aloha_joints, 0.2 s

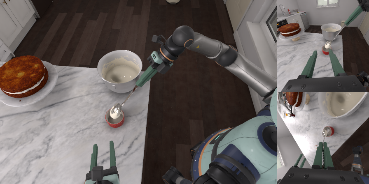R joints 96 0 -54 75 -97 86 95, 465 146 254, 21 61 -76, -26 -72 -65, 3. L joints -27 62 78 125 -72 80 -8, 353 387 236, 79 -42 -45, -46 -89 2, 40. Torso joints 309. Camera 153 387 791, 44 -33 -84, -63 -78 -3
[-0.478, 1.089, 1.361, 2.183, -1.252, 1.390, -0.140, 0.50, 1.668, -0.007, -0.944, 1.311, -1.696, 1.496, 1.651, 0.04, 0.309]

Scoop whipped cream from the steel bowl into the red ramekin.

[-0.478, 1.089, 1.362, 2.183, -1.252, 1.391, -0.140, 0.50, 1.667, -0.005, -0.943, 1.316, -1.697, 1.493, 1.652, 0.00, 0.309]
